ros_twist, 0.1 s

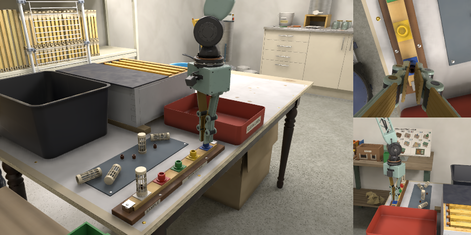R 670 250 834, 0 -1 -100, 94 -35 1, 10. Camera 219 1003 1250, 56 -74 -37, -79 -61 0

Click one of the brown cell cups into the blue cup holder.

twist: {linear: {x: 0.002, y: -0.001, z: 0.038}, angular: {x: 0.04, y: 0.00, z: 0.00}}
gripper: {position: 0.022}
